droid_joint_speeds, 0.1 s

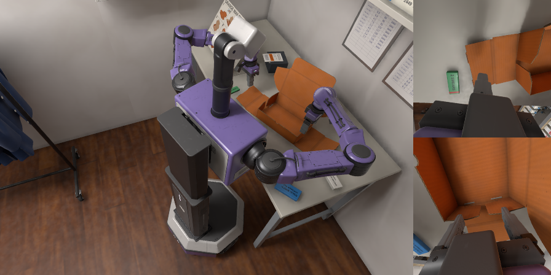R joints 98 41 78 99 -55 -99 -7, 511 -150 91, 0 0 -100, 100 8 0, 83. L joints 108 61 66 108 -51 -85 54, 487 239 93, 1 -20 -98, -23 -96 19, 0. Torso joints 699. Base. Camera -363 -432 1086, 36 44 -82, 79 -62 1

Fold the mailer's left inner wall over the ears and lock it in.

[0.00, 0.00, 0.00, 0.01, 0.00, 0.00, 0.00, 0.12, -0.09, 0.07, -0.14, -0.32, 0.06, 0.22, 0.00, 1.00, 0.001, 0.000, 0.000, 0.00]
